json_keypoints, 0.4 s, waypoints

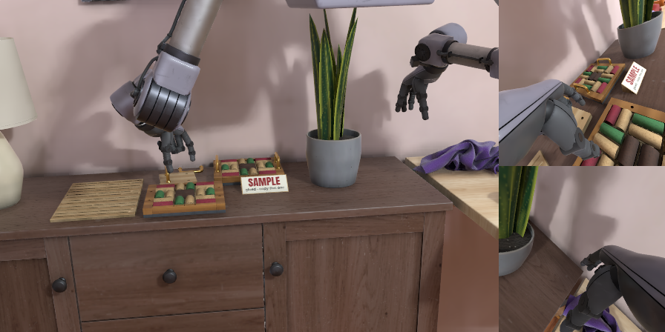R 301 -328 185, 0 1 -100, 100 0 0, 96, tips 15 -12 123, 26 105 124, 5 106 125, -16 106 122, -40 102 103. L 404 299 86, -9 -19 -98, -71 70 -7, 50, tips 15 -1 125, 24 -89 126, 5 -44 73, -11 -40 65, -27 -38 59. Base. Camera -1003 505 499, 92 -26 -29, -28 -96 -3
{"right": {"points": [300.7, -329.7, 305.1, 243.1, -328.1, 184.9, 359.1, -327.9, 185.3], "thumb": [15.0, -12.0, 123.1], "index": [25.9, 105.4, 124.4], "middle": [5.0, 106.3, 125.3], "ring": [-16.1, 106.2, 121.7], "little": [-39.7, 102.0, 103.2]}, "left": {"points": [415.2, 321.2, 203.6, 378.9, 323.3, 83.9, 428.9, 273.9, 88.6], "thumb": [14.8, -1.1, 124.8], "index": [24.3, -89.3, 126.0], "middle": [5.0, -43.6, 72.7], "ring": [-11.3, -40.0, 65.1], "little": [-27.1, -37.7, 58.6]}, "base": [0.0, 0.0, 0.000]}

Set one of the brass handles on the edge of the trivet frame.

{"right": {"points": [300.7, -330.3, 305.4, 243.0, -328.7, 185.2, 359.0, -328.3, 185.5]}, "left": {"points": [453.2, 337.9, 203.0, 413.6, 325.5, 84.3, 484.2, 300.8, 87.0], "thumb": [14.8, 1.1, 124.3], "index": [24.7, -94.2, 125.9], "middle": [5.0, -43.6, 74.4], "ring": [-11.3, -40.1, 66.9], "little": [-27.1, -37.7, 60.4]}, "base": [-0.1, 0.2, 0.000]}
